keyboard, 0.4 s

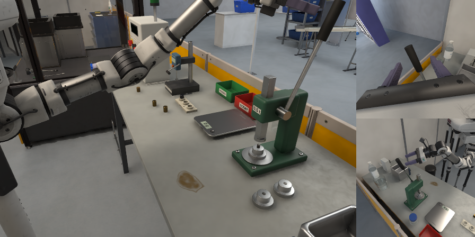R 328 68 683, 89 29 -36, -35 -7 -93, 74. Camera 539, -1 48 88, 100 2 0

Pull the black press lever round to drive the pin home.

> d2 s1
